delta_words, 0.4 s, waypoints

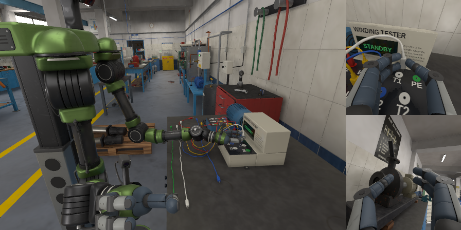R -35 191 172, 47 -58 -67, -88 -26 -40, 40, tips 0 -29 145, 12 28 147, -12 28 146. L 351 454 855, 98 7 20, 20 -1 -98, 7, tips 0 12 144, 12 -13 146, -12 -12 146. Base. Camera 1531, -1 35 94, 100 3 0

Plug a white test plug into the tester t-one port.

R right 0 open 1t500500500i500501500m500500500 L right 15 down 16 away 9 tipaway 5 cw 1 tipleft 3 close 7t500488495i500512495m500511495 B500500500
